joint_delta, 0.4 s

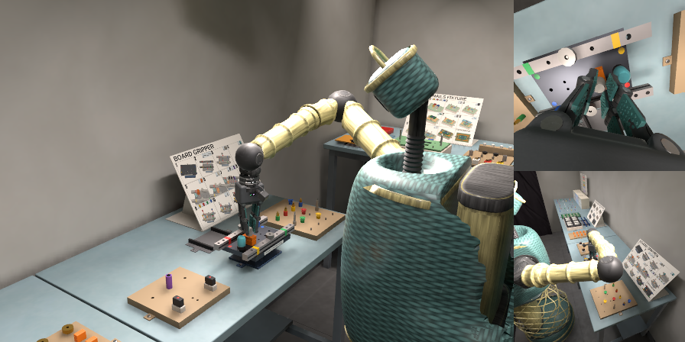R joints 115 38 73 126 -74 -78 -61, 556 -45 104, 0 0 -100, 58 82 0, 17. Torso joints 574. Base. Camera -265 1153 783, 52 -79 -32, -83 -55 0

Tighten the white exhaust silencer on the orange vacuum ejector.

R541487455498522534968494 B500500500
